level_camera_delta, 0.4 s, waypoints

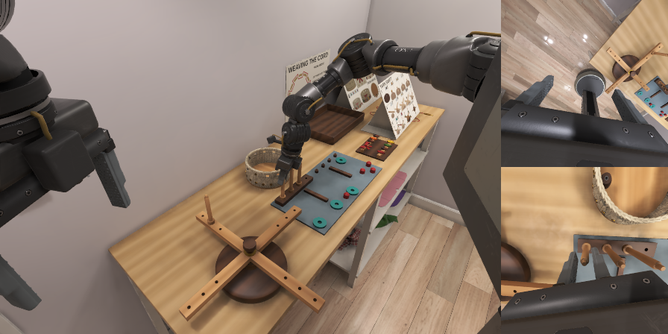R 86 630 804, -18 98 9, 46 0 89, 27. L -178 201 177, 0 100 0, 28 0 96, 110. Camera 1552, -3 58 82, 100 5 0

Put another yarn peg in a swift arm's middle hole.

R500503500500502501473 L500500501500500500500
